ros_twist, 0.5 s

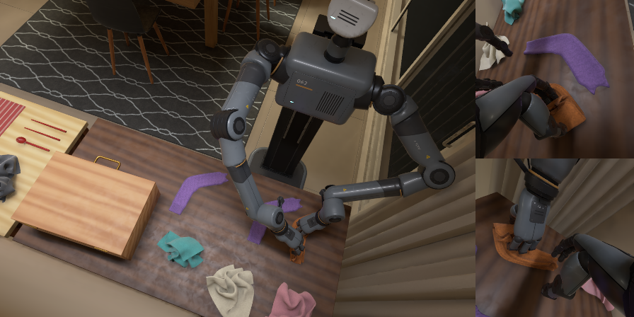R 535 96 897, 2 1 -100, 17 99 1, 60, tips 17 8 123, 27 85 125, 6 85 124, -16 85 121. L 416 177 833, -25 31 -92, -57 72 40, 52, tips 17 -12 123, 27 -80 125, 6 -80 124, -16 -80 121. Base. Camera 861 -95 2074, -45 -9 -89, -34 94 8

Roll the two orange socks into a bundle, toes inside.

right_twist: {linear: {x: 0.000, y: 0.000, z: 0.000}, angular: {x: 0.00, y: 0.00, z: 0.00}}
right_gripper: {position: 0.060}
right_thumb: {thumb_x: 0.000, thumb_y: 0.000, thumb_z: 0.000}
right_index: {index_x: 0.000, index_y: 0.000, index_z: 0.000}
right_middle: {middle_x: 0.000, middle_y: 0.000, middle_z: 0.000}
right_ring: {ring_x: 0.000, ring_y: 0.000, ring_z: 0.000}
left_twist: {linear: {x: -0.001, y: 0.002, z: 0.026}, angular: {x: -0.21, y: -0.16, z: 0.00}}
left_gripper: {position: 0.053}
left_thumb: {thumb_x: 0.000, thumb_y: 0.000, thumb_z: 0.000}
left_index: {index_x: 0.000, index_y: -0.002, index_z: 0.000}
left_middle: {middle_x: 0.000, middle_y: 0.000, middle_z: 0.000}
left_ring: {ring_x: 0.000, ring_y: 0.000, ring_z: 0.000}
cmd_vel: {linear: {x: 0.000, y: 0.000}, angular: {z: 0.000}}
